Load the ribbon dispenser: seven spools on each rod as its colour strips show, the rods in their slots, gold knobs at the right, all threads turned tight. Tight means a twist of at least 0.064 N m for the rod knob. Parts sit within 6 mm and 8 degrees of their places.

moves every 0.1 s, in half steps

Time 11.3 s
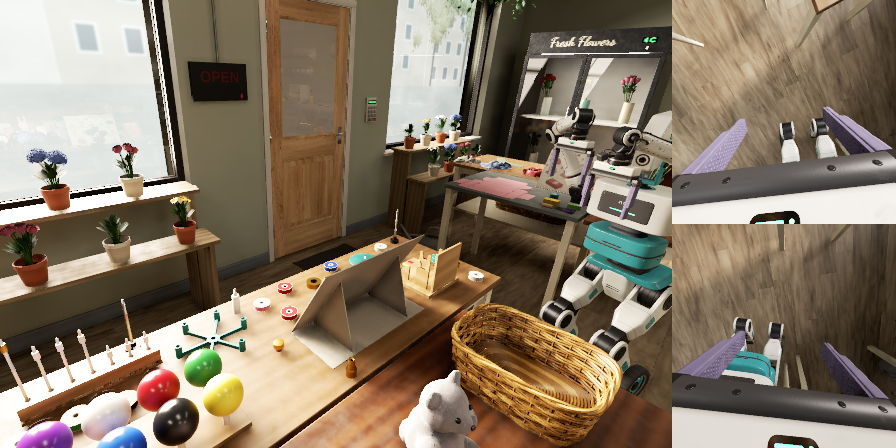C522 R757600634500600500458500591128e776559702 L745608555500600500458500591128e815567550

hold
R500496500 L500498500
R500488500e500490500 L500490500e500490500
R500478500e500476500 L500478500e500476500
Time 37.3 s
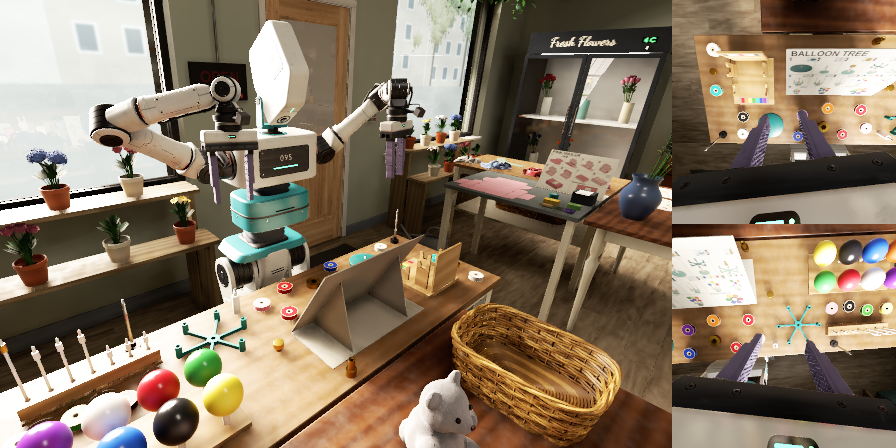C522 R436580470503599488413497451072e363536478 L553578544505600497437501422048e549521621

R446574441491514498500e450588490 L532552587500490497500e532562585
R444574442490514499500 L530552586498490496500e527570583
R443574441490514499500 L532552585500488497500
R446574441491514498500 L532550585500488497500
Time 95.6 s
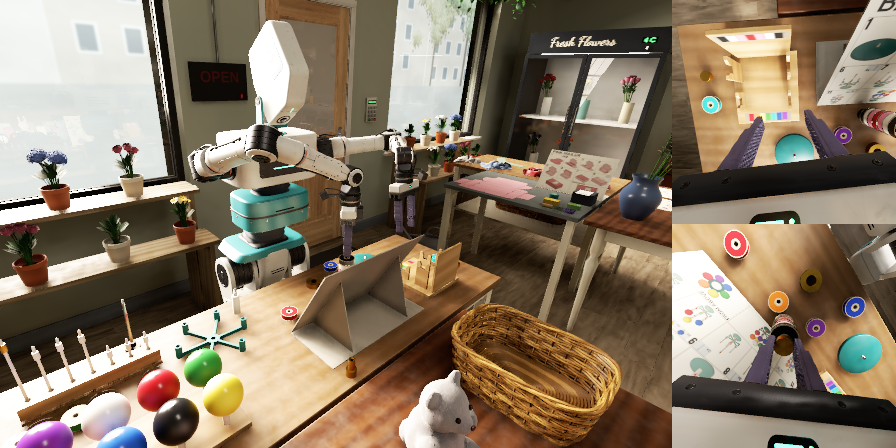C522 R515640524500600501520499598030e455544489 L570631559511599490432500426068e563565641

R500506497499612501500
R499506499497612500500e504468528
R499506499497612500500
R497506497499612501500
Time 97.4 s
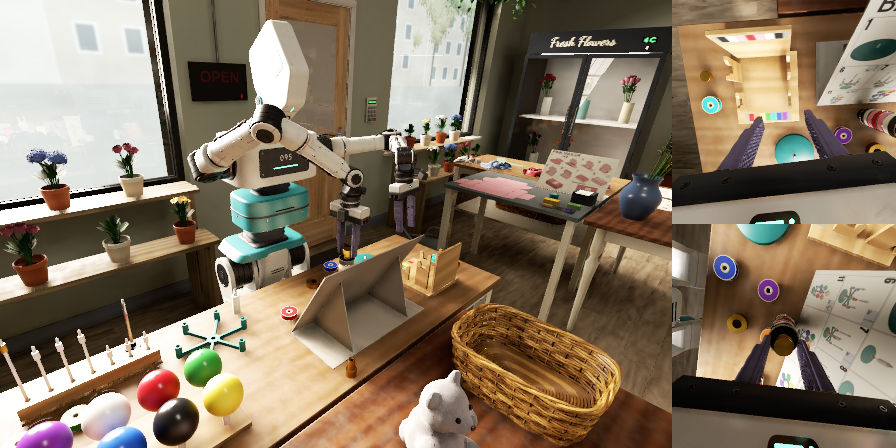C522 R515641524500600499578500437044e457533500 L570631559511599490432500426068e563564641

R500498500500428500500
R500498500500404500500
R500498500500394500500
R500500500500390500500
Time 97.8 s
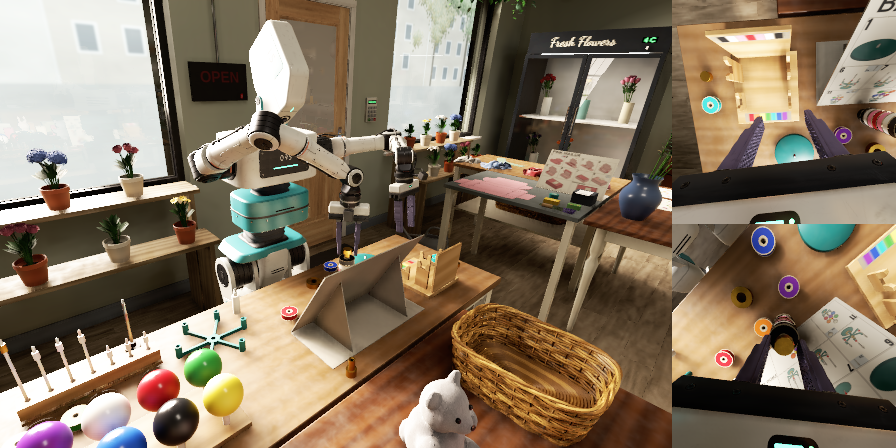C522 R515640524500600499600500498044e456537495 L570631559511599490432500426068e563564641

R500502500500388500500
R500502500500388500500
R500500500500390500500
R500500500500388500500
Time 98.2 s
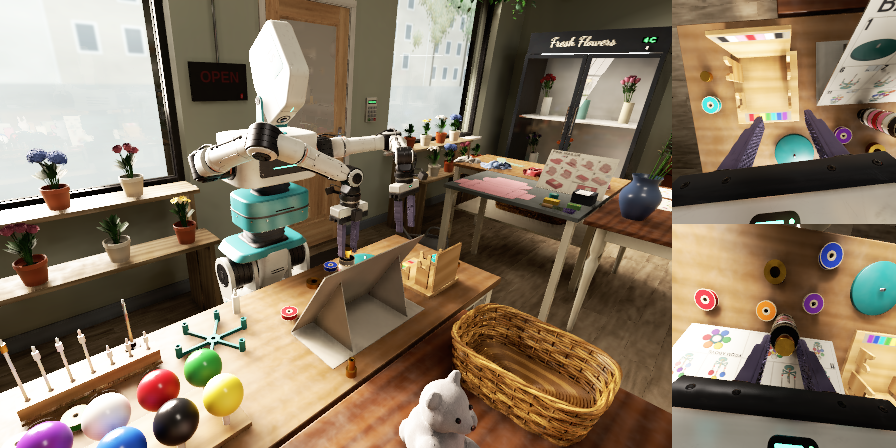C522 R515641524500600500567500574044e455544490 L570631559511599490432500426068e563564641

R500500500500388500500
R500500500500388500500
R500500500500388500500
R500500500500390500500
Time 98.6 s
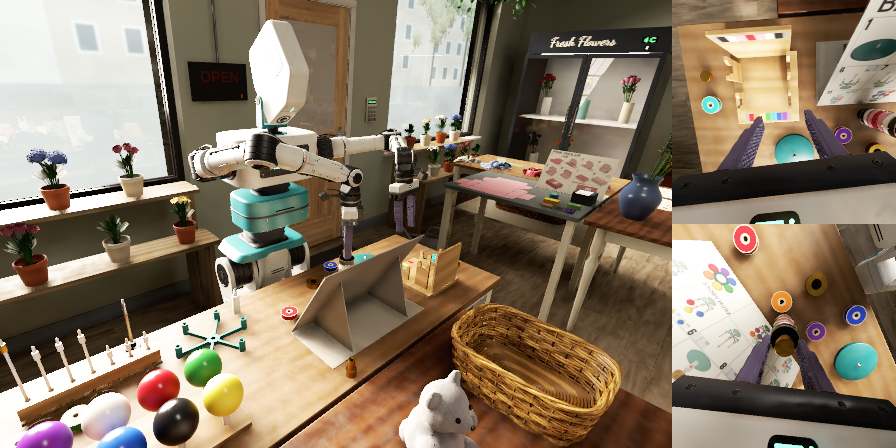C522 R515641524500600500489500599044e454549486 L570631559511599490432500426068e563564641

R500500500500390500500
R500500500500388500500e500514494
R500500500500388500500
R500500500500388500500
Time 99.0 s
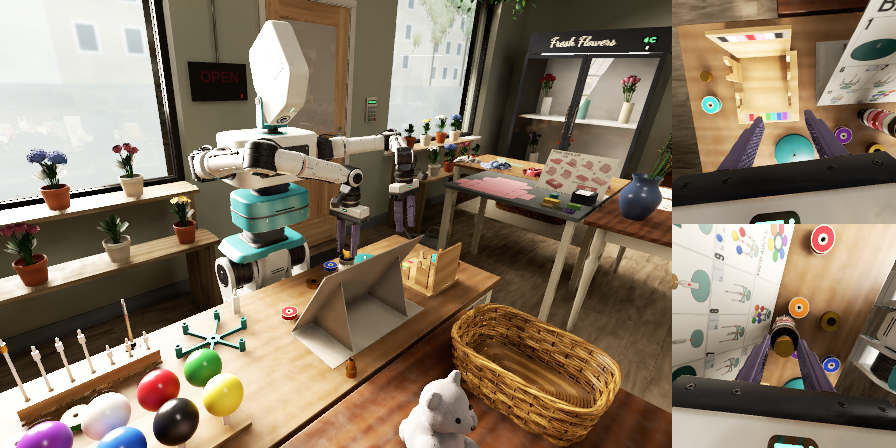C522 R515640524501600500418500557044e454553484 L570631559511599490432500426068e563565641

R500500500500388500500
R500502500500388500500
R500500500500388500500
R500500500499388501500
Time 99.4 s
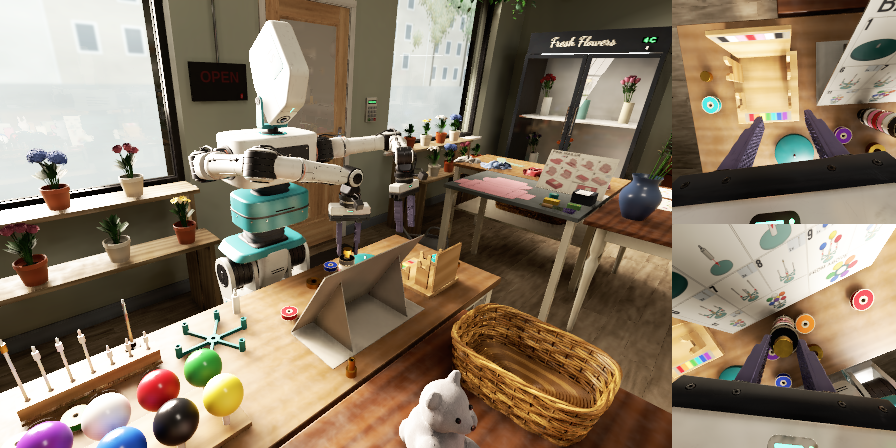C522 R515641524500600501403500476044e454557483 L570631559511599490432500426068e563565641

R500500500499388501500e504510501
R499502501500388500500
R500500500500390500500
R500500500500390500500
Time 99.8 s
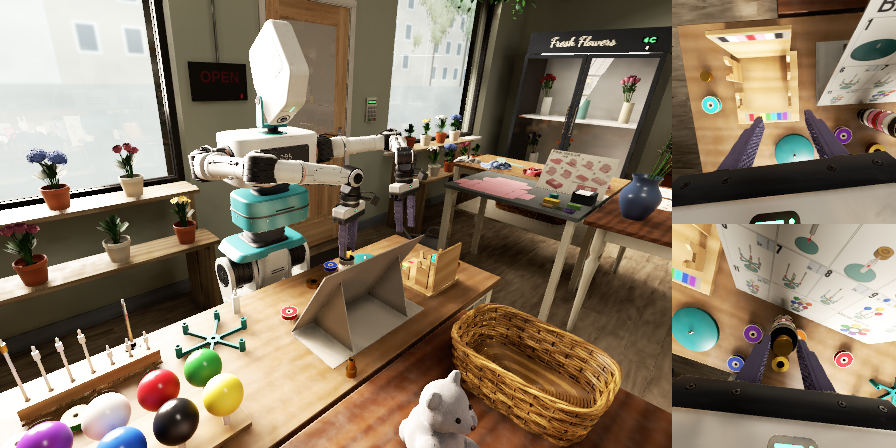C522 R515641524500600500453500411044e454560482 L570631559511599490432500426068e563564641

R500500500500392500479
R500500500500414500500
R500500500500440500500
R500500500500468500500
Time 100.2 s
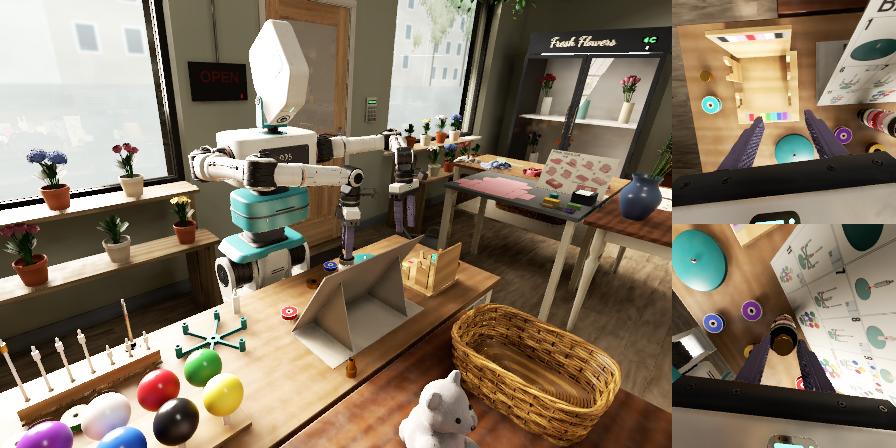C522 R515641524500600500517500401043e454562482 L570631559511599490432500426068e563564641

hold
hold
hold
hold
R500502500500536500500e500488503
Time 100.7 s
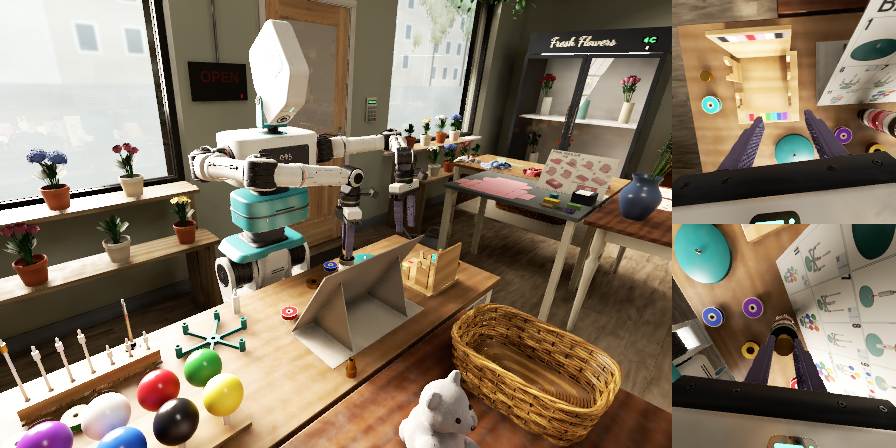C522 R515641524500600500518500402030e454562482 L570631559511599490432500426068e563564641

R500504500500574500500
R500504500500594500500
R500504500500606500500
R501504499500612500500
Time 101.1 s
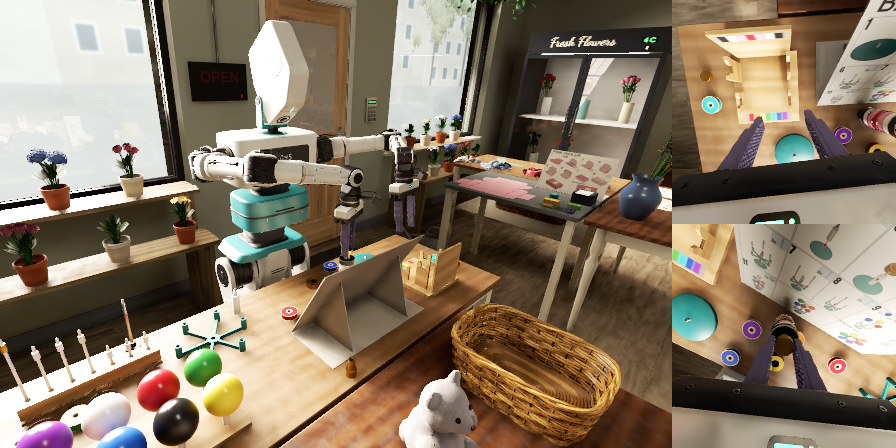C522 R515641524500600500447500415030e454560482 L570631559511599490432500426068e563565641

R500504497500612500500
R500504497500612500500
R499504499500612500500
R500504500500614500500e502482507
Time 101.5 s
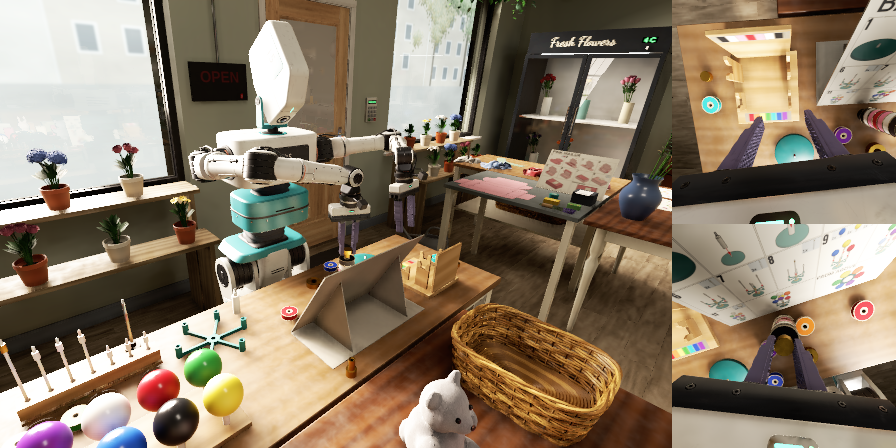C522 R515641524500600501401500483030e454558483 L570631559511599490432500426068e563565641

R499506499499614501500
R500506497499612501500
R500504497500612500500
R499504499500612500500
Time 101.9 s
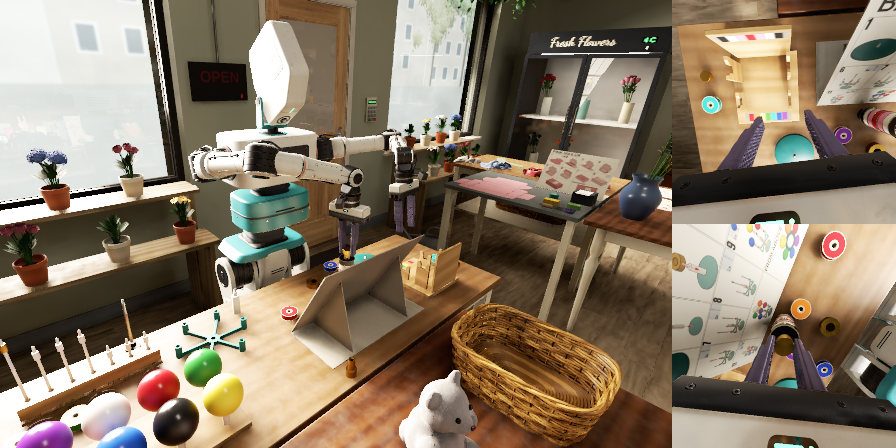C522 R515641524500600501422500563030e454554484 L570631559511599490432500426068e563565641

R499506499499612501500
R499506499499614501500e502474513
R499506499500614500500
R497504497500612500500
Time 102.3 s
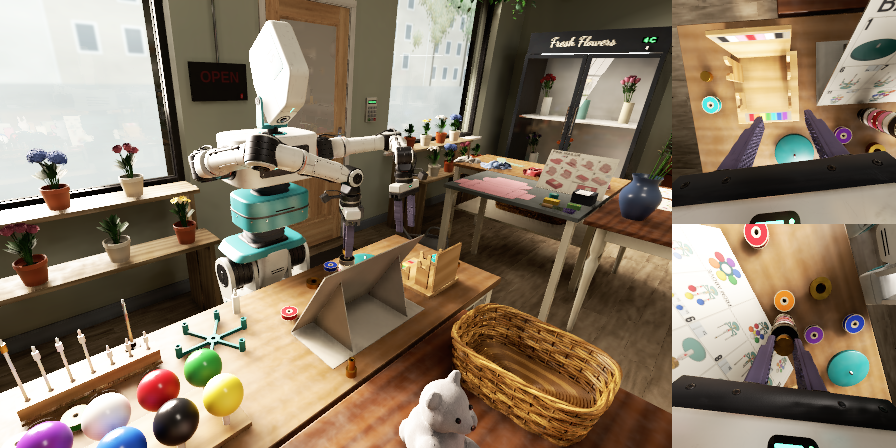C522 R515641524501600500496500600030e454549486 L570631559511599490432500426068e563565641

R497504497499612501500
R499506499499612501500
R497506500499612501500
R497504500499612501500
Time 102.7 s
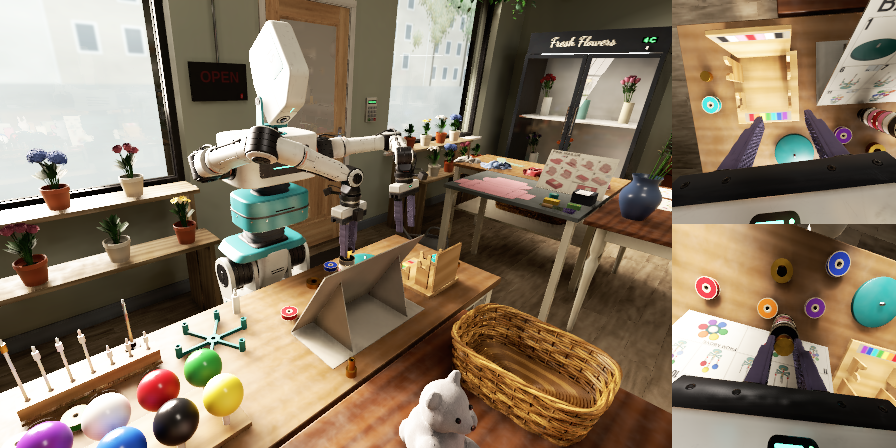C522 R515641524501600500572500569030e455545489 L570631559511599490432500426068e563565641

R497506500500612500500
R499506499500614500500
R497506500500614503500e506472527
R497506500500612503500
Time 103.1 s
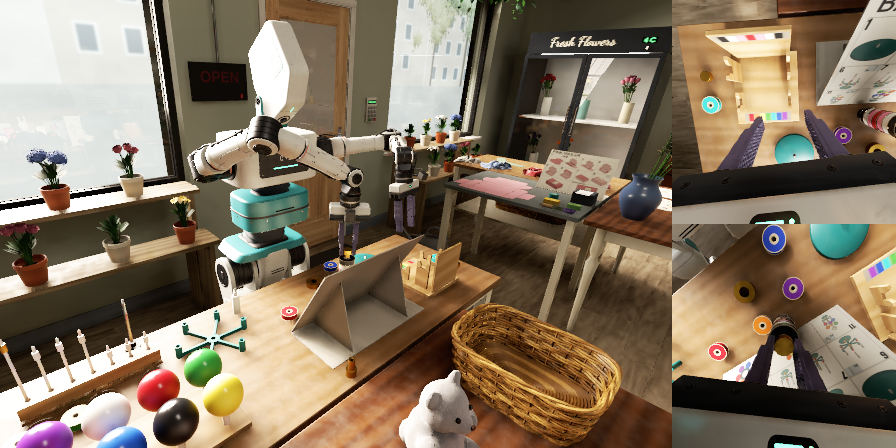C522 R515641524500600500600500491030e455539493 L570631559511599490432500426068e563565641

R497506500500608500514
R497504500500586500500
R499504501501560501500
R500504500499532501500
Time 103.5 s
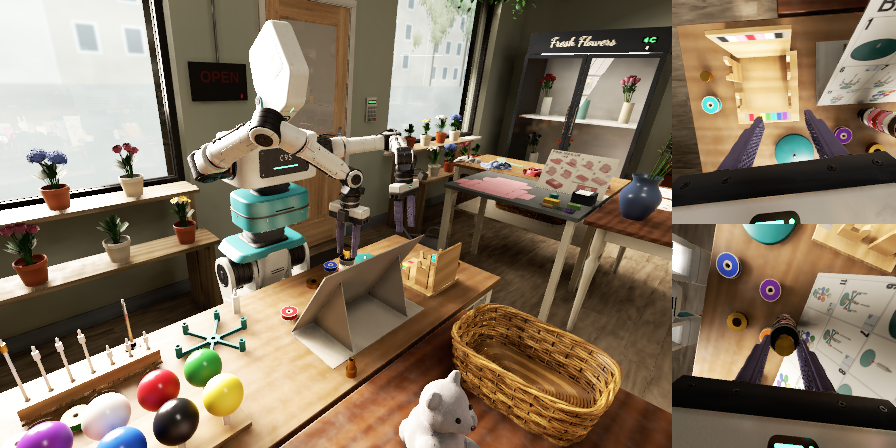C522 R515641524500600500579500438044e456535498 L570632559511599490432500426068e563565641

hold
R500500500500500500500
hold
hold
hold
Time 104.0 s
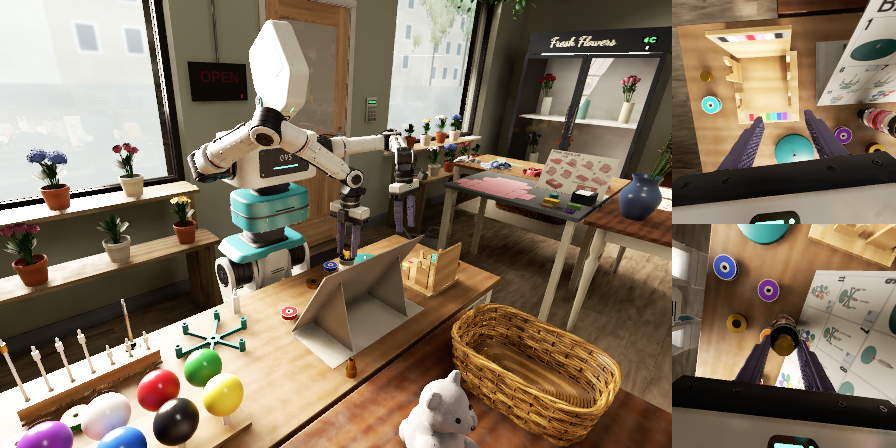C522 R515641524500600500578500437044e456535498 L570631559511599490432500426068e563564641

R500498500500464500500
R500498500500428500500
R500498500500406500500
R500500500500394500500
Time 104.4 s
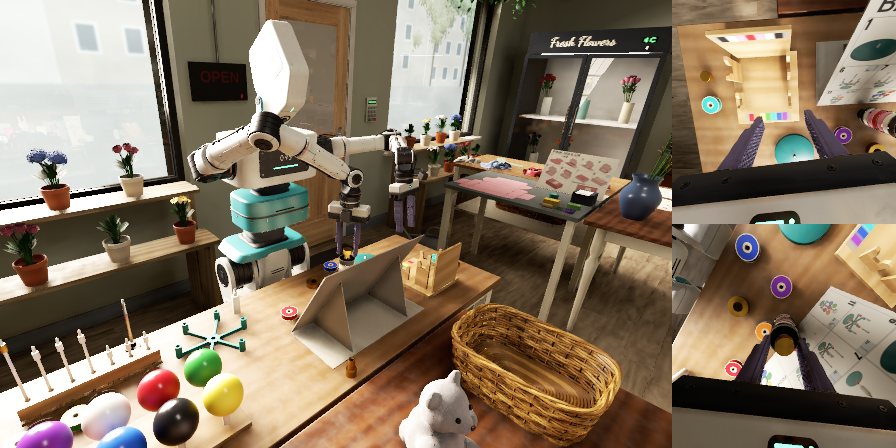C522 R515641524500600500598500478044e456538495 L570631559511599490432500426068e563564641

R500500500500388500500
R500500500500388500500
R500500500500388500500
R500500500500388500500
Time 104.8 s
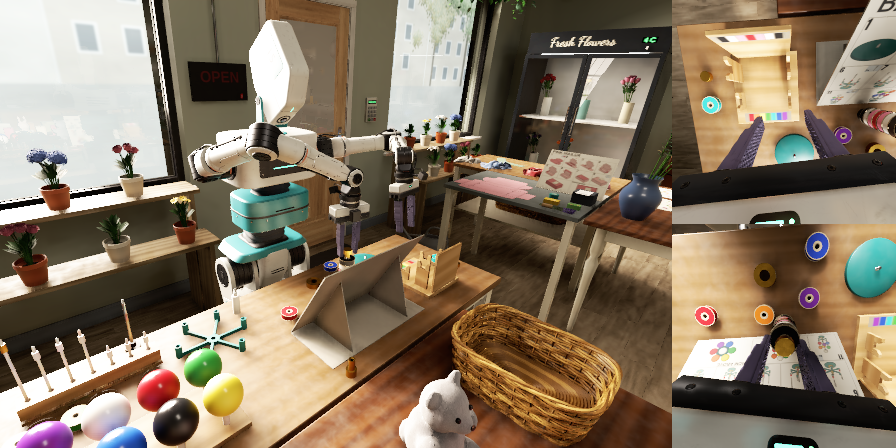C522 R515641524500600500581500559044e455544490 L570631559511599490432500426068e563565641

R500500500500388500500
R500500500500388500500
R500502500500388500500
R500502500500388500500
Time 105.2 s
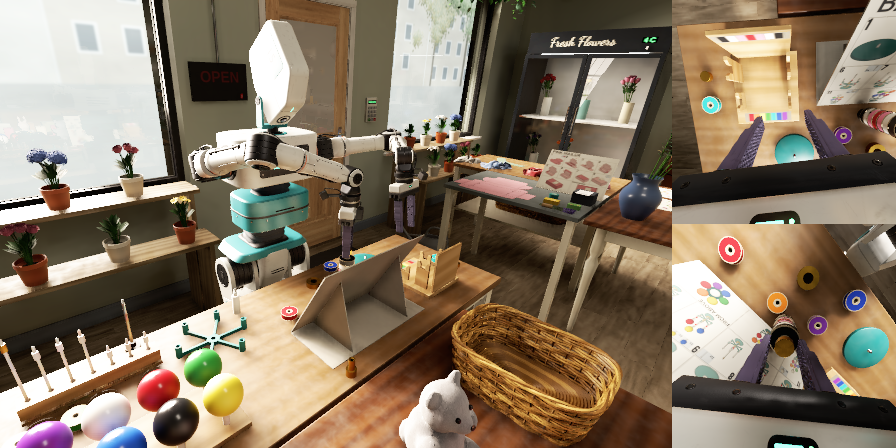C522 R515641524500600500519500598044e455549486 L570631559511599490432500426068e563565641

R500500500500388500500e497514492
R500500500500388500500
R499500501500388500500
R500500500500388500500
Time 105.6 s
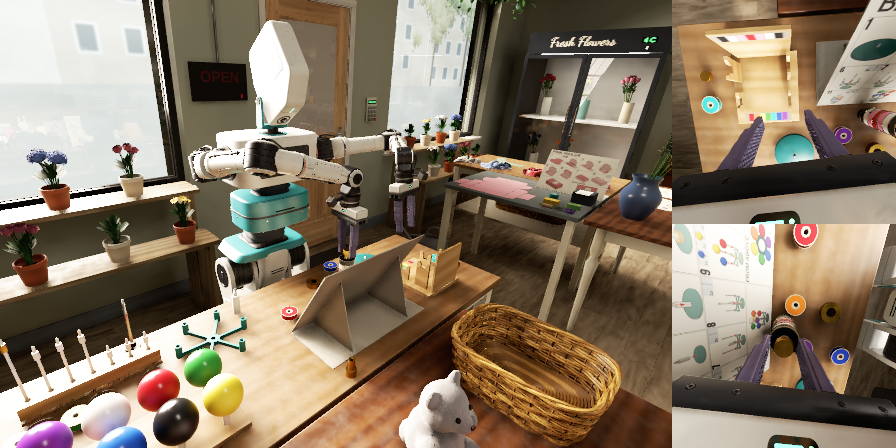C522 R515641524500600500431500572044e454553484 L570631559511599490432500426068e563565641

R500500500500388500500
R500500500500388500500
R500500500500388500500
R500500500499388501500e501510499
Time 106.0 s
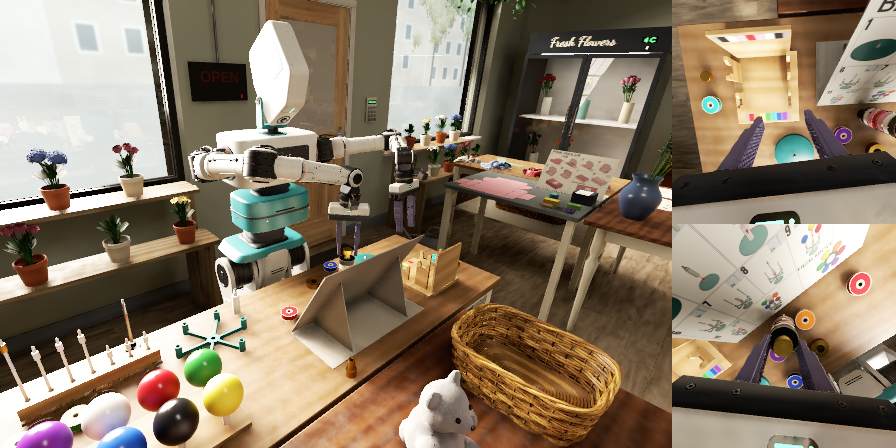C522 R515641524500600500400500495044e454557483 L570631559511599490432500426068e563565641

R500500500500388500500
R500500500500388500500
R500500500500388500500
R501500501500388500500
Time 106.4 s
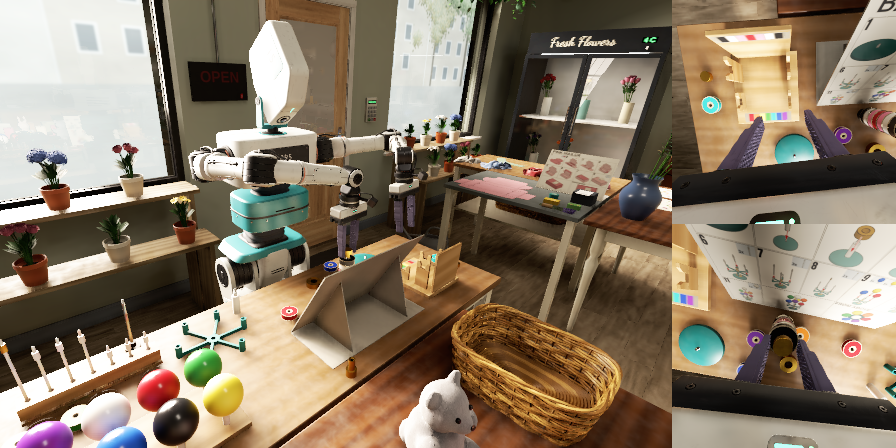C522 R515641524500600501438501422044e454560482 L570631559511599490432500426068e563565641

R500502500499388501500
R500500500499392501479e501502501
R500498500500414500500
R500500500500440500500
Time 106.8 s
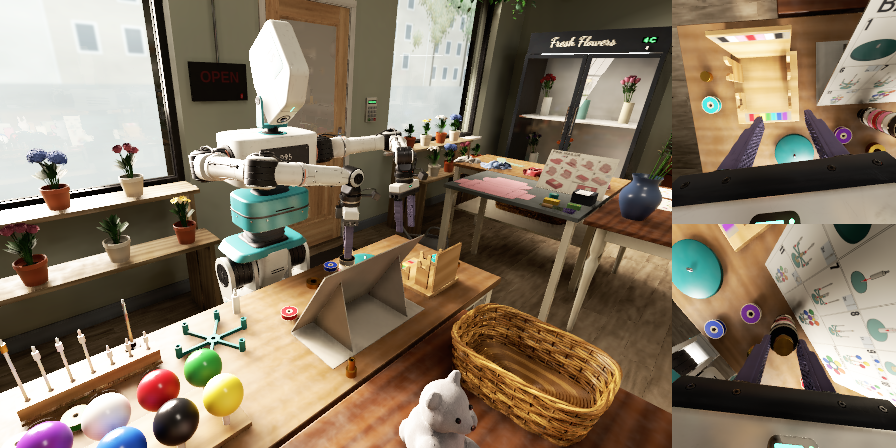C522 R515641524500600500510500400044e454562482 L570631559511599490432500426068e563564641

R500502500500470500500
R500500500
hold
R500500500500500500500
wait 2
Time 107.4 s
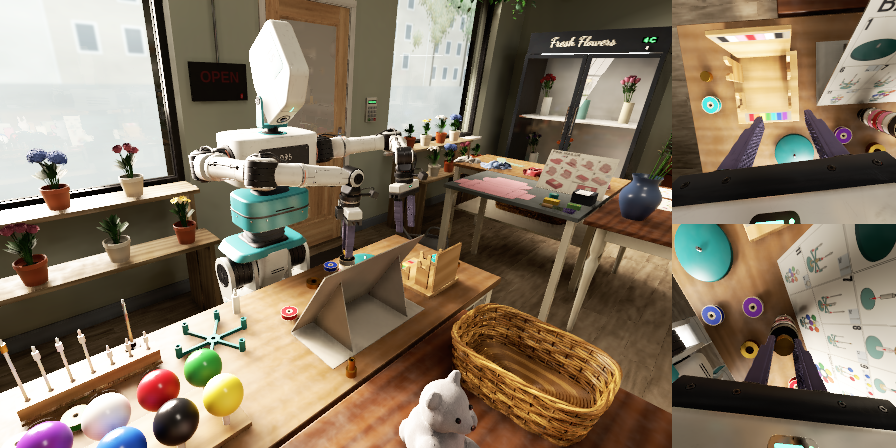C522 R515641524499600500523500403030e454562482 L570631559511599490432500426068e563564641

R500502500500536500500
R500504500500572500500
R500504500500594500500
R499504499500606500500
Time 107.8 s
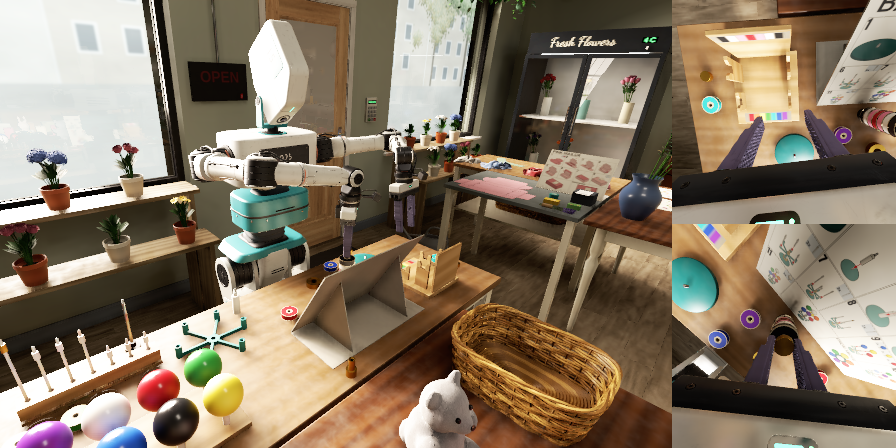C522 R515641524500600500478500402030e454561482 L570631559511599490432500426068e563564641

R499504499500612500500
R499504499500614500500e502486504
R500504497500614500500
R500504497500612500500
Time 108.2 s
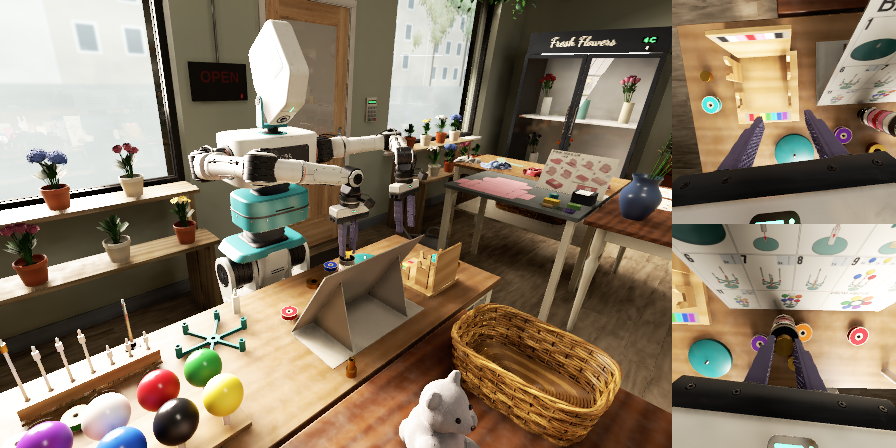C522 R515641524500600501412500452030e454559482 L570631559511599490432500426068e563564641

R499504499499612501500
R499504499499612501500e503482508
R499504499499614501500
R499504499499614501500
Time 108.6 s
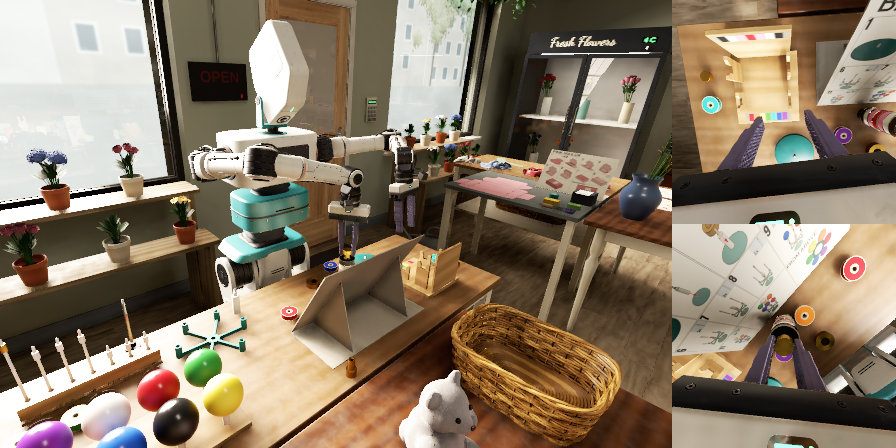C522 R515641524500600501406500534030e454555484 L570631559511599490432500426068e563565641

R499504499500612500500
R497506497500612500500
R497506497499612501500
R499506499499614501500e504476514
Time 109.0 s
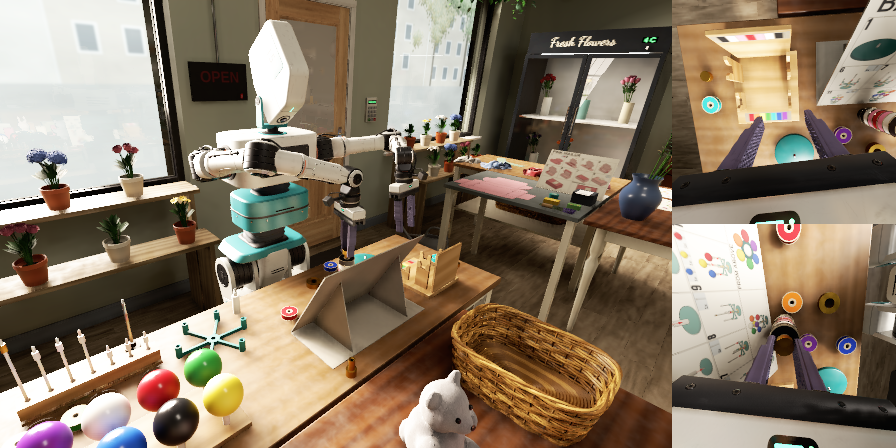C522 R515641524501600500464500593030e454552485 L570631559511599490432500426068e563564641

R499506499499614501500
R497506500500612500500
R496504499500612500500
R497506500501612501500
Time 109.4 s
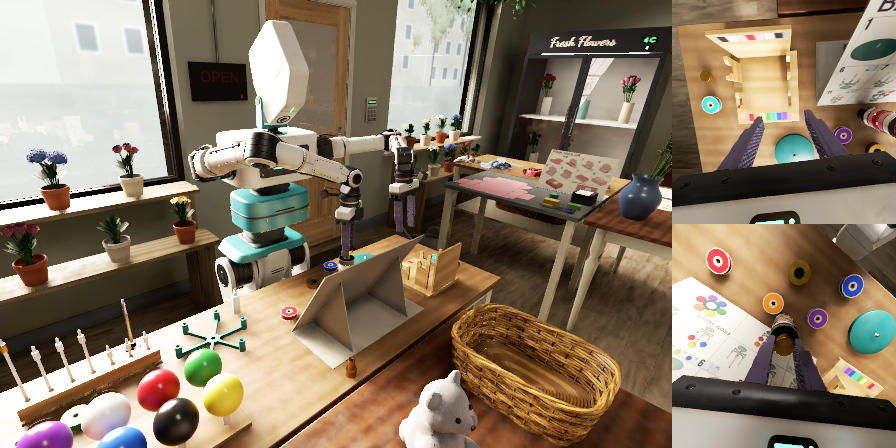C522 R515641524501600500546500589030e454547487 L570631559511599490432500426068e563565641

R497506500500612503500
R497506500500614503500e507474522
R497506500500614500500
R497506500500612500500
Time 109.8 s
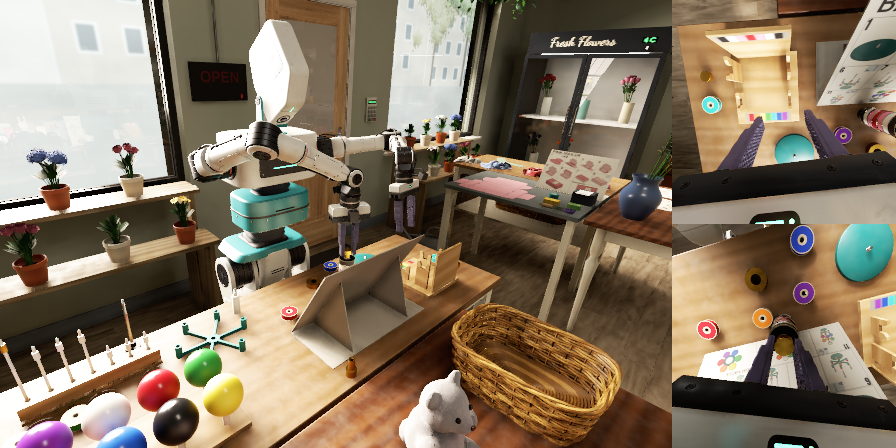C522 R515641524501600500597499523030e455542491 L570631559511599490432500426068e563564641

R499506501501612501500
R499506501501608501514
R499504501500586500500
R499504501500560500500
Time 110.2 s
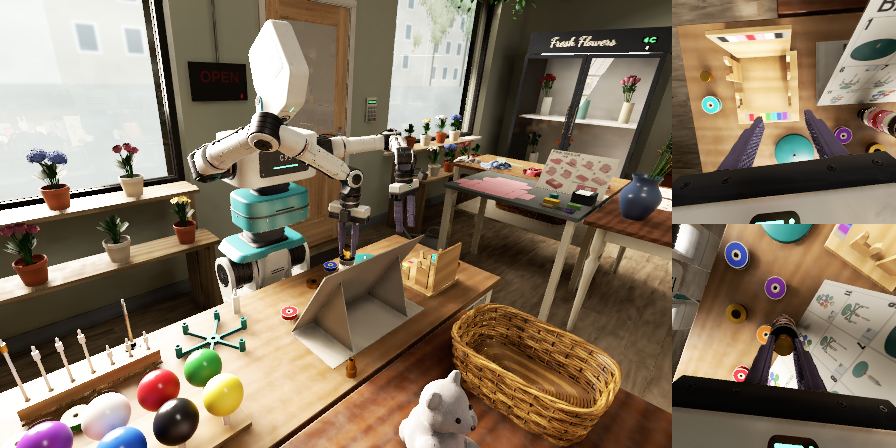C522 R515641524500600500586500449034e456537496 L570631559511599490432500426068e563564641

R499504501501532501500
hold
hold
hold
hold
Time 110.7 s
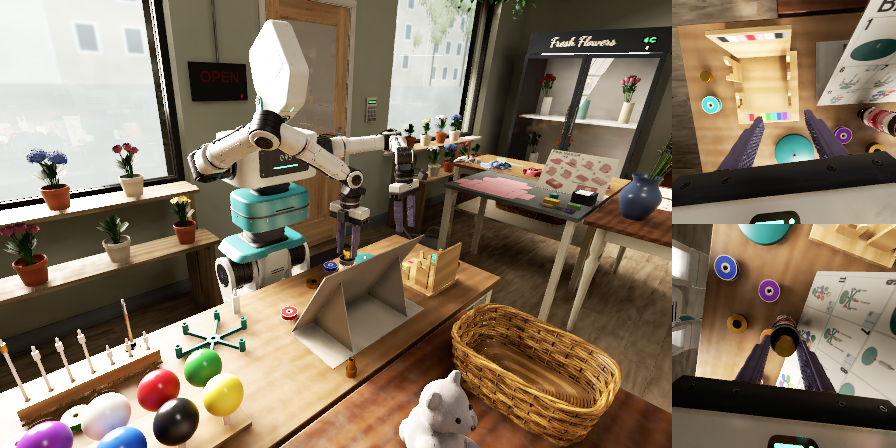C522 R515642524500600500578500438044e456536497 L570631559511599490432500426068e563564641

R500500500500464500500
R500498500500428500500
R501498499500406500500
R500498497499394499500
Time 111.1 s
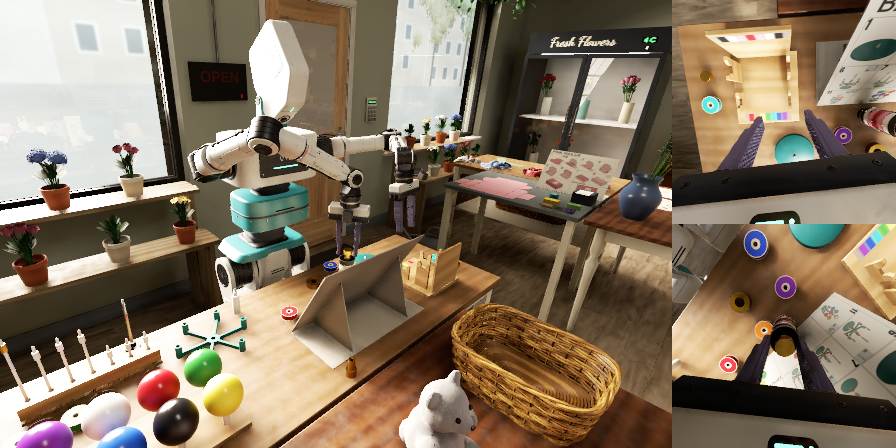C522 R515641524500600500599500489044e456539493 L570631559511599490432500426068e563564641

R500500500500388500500
R501500501500388500500
R500500500500388500500
R500500500500388500500
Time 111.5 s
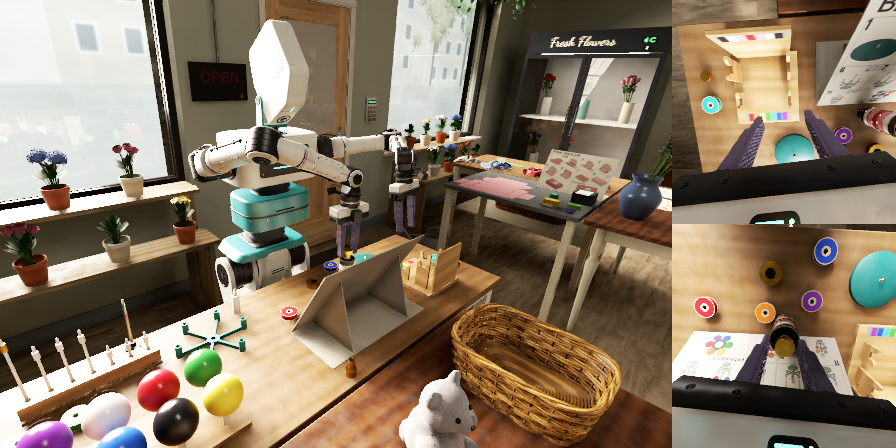C522 R515641524500600500574500568044e455545489 L570631559511599490432500426068e563564641

R500502500500388500500
R500500500500388500500
R499500501500388500500e498518490
R500500500500388500500
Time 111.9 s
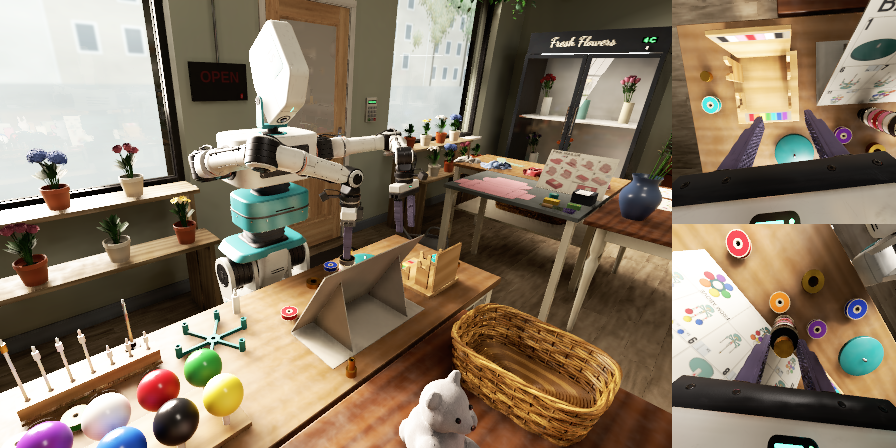C522 R515641524500600500497500600044e455550486 L570631559511599490432500426068e563565641

R500500500500386500500
R500500500500388500500
R500502500500388500500
R500500500501388501500e500516494
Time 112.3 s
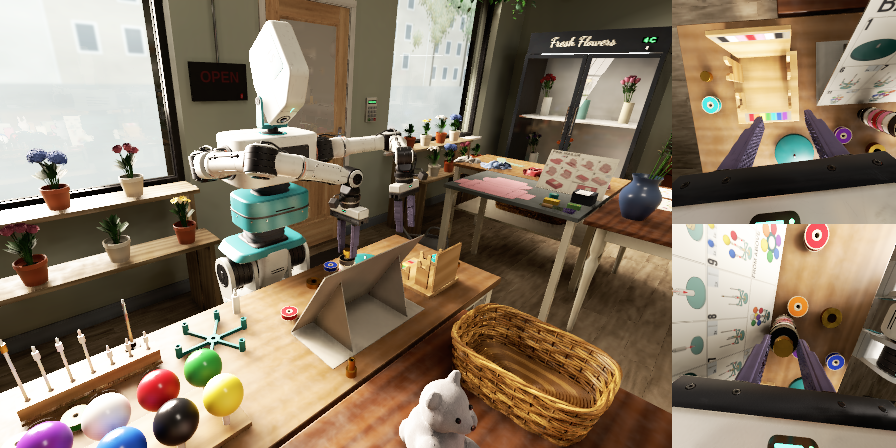C522 R515641524500600500423500563044e454555484 L570631559511599490432500426068e563565641

R500500500501388501500
R500500500500388500500
R500500500500388500500
R500500500500386500500
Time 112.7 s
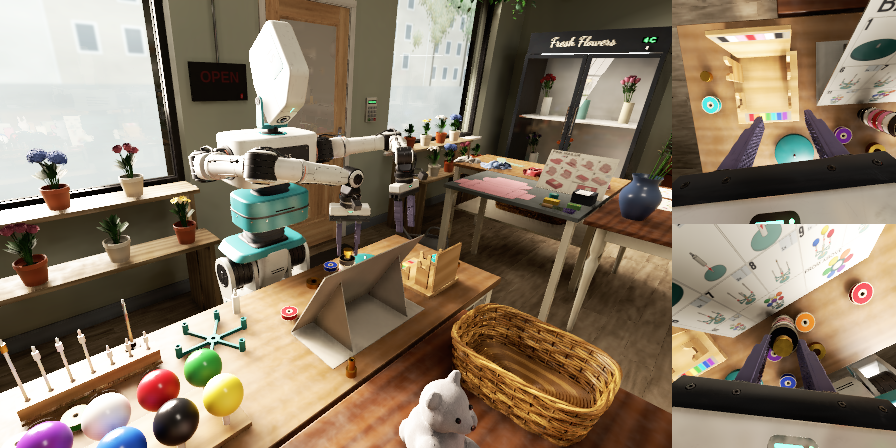C522 R515641524500600500401500484044e454558483 L570631559511599490432500426068e563565641

R500500500500386500500e501510499
R500500500500388500500
R500500500500388500500
R500500500500388500500
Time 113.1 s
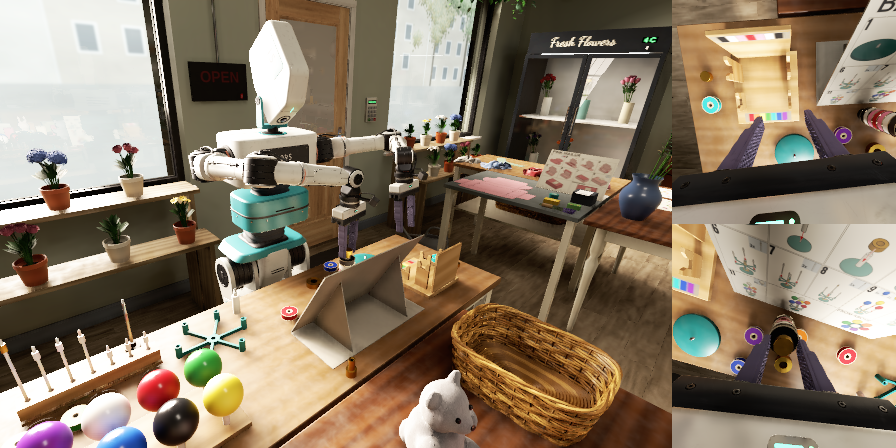C522 R515641524500600500448500415044e454561482 L570631559511599490432500426068e563565641

R500500500500388500500
R500500500500392500479
R500500500500414500500
R500500500500440500500e501500501
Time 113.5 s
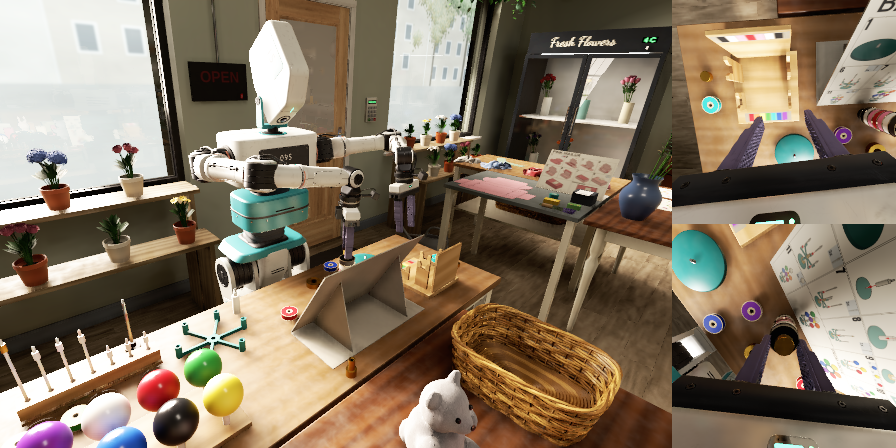C522 R515641524499600501517501401036e454563481 L570631559511599490432500426068e563565641

R500500500499468499500
hold
hold
hold
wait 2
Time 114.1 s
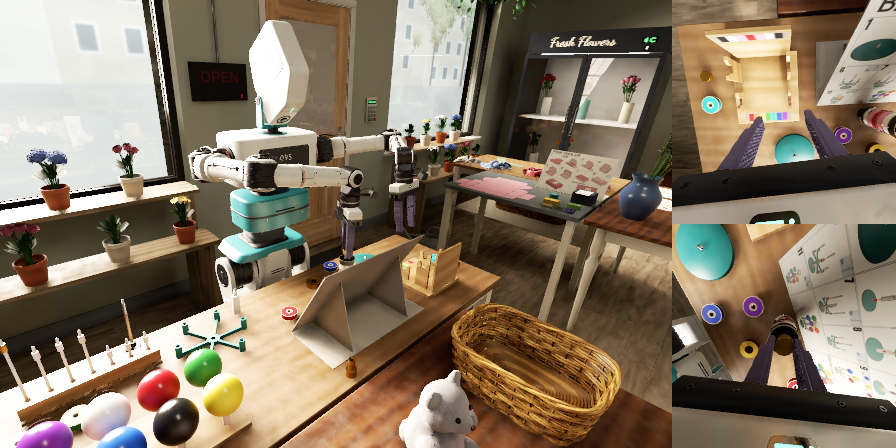C522 R515641524500600500525500403030e454563482 L570631559511599490432500426068e563565641

R500504500500536500500
R500506500500574500500
R500506500500596500500
R500506500499606501500
